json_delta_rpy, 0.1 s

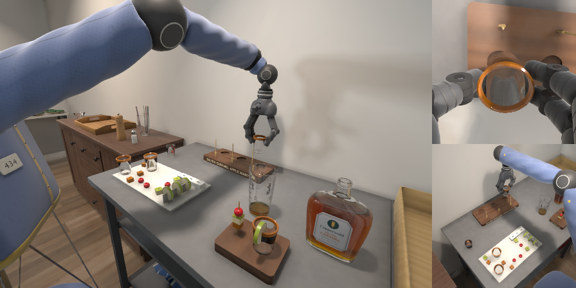R 972 3 149, -2 3 -100, -48 88 3, 43, tips 0 -33 176, 15 32 178, -15 32 178. Base. Camera 529 -701 401, 31 90 -32, 95 -32 1

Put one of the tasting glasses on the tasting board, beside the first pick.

{"arm": {"position": {"x": 3.8, "y": -0.7, "z": -12.6}, "rotation": {"roll": 0.1, "pitch": 0.0, "yaw": -0.3}, "grip": 0.18}}
